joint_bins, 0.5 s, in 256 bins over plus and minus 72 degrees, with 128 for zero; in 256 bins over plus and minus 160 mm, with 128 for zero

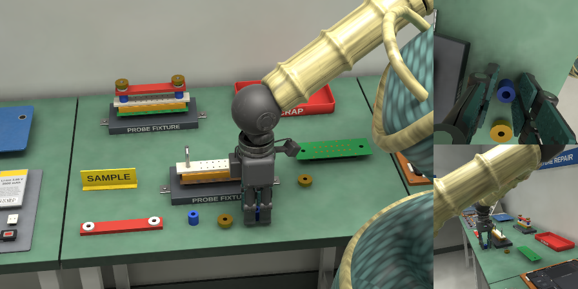R joints 127 36 51 128 -73 -62 17, 560 -100 22, -1 0 -100, -87 50 0, 28. Torso joints 479. Camera -243 524 963, 66 -44 -61, -57 -82 -3

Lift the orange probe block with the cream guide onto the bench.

129 128 128 128 129 127 127 64 128
